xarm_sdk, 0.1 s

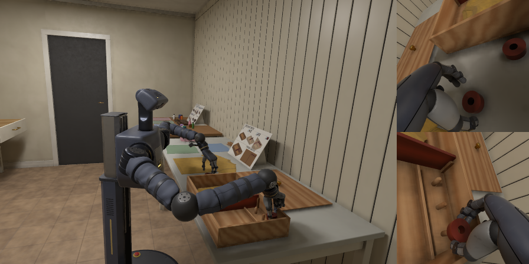R 655 -217 77, 16 -7 -98, 37 93 0, 38, tips 16 20 124, 24 73 126, 6 73 125, -10 43 56, -22 42 51. L 364 324 43, 0 0 -100, -78 63 0, 66, tips 15 -7 124, 23 -87 125, 6 -87 125, -10 -40 66, -22 -39 60. Base. Camera 414 -1128 605, -8 97 -21, 99 9 4
right.set_servo_cartesian([654.8, -217.3, 76.5, 180.0, 10.1, 158.2])
right.set_gripper_position(332)
right.move_thumb(15.6, 20.3, 124.1)
right.move_index(23.8, 72.8, 125.6)
right.move_middle(6.3, 72.8, 124.7)
right.move_ring(-9.9, 43.4, 55.6)
right.move_little(-21.9, 42.0, 51.0)
left.set_servo_cartesian([364.3, 324.2, 42.7, 179.9, -0.2, -128.8])
left.set_gripper_position(580)
left.move_thumb(15.0, -6.6, 124.1)
left.move_index(23.3, -86.8, 125.2)
left.move_middle(6.1, -87.5, 124.9)
left.move_ring(-9.9, -40.2, 66.3)
left.move_little(-21.6, -39.0, 60.0)
base.move(0.0, 0.0, 0.0)

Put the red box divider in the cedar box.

right.set_servo_cartesian([655.4, -217.2, 70.1, 180.0, 10.1, 158.3])
right.set_gripper_position(198)
right.move_thumb(16.5, 30.2, 122.3)
right.move_index(23.7, 68.9, 125.3)
right.move_middle(6.2, 67.9, 123.9)
right.move_ring(-10.1, 43.7, 55.5)
right.move_little(-21.4, 41.7, 51.2)
left.set_servo_cartesian([364.0, 324.9, 27.2, 180.0, -0.1, -128.8])
left.set_gripper_position(583)
left.move_thumb(15.0, -6.5, 124.1)
left.move_index(23.3, -87.0, 125.2)
left.move_middle(6.0, -87.7, 124.9)
left.move_ring(-9.9, -40.2, 66.4)
left.move_little(-21.4, -39.0, 60.0)
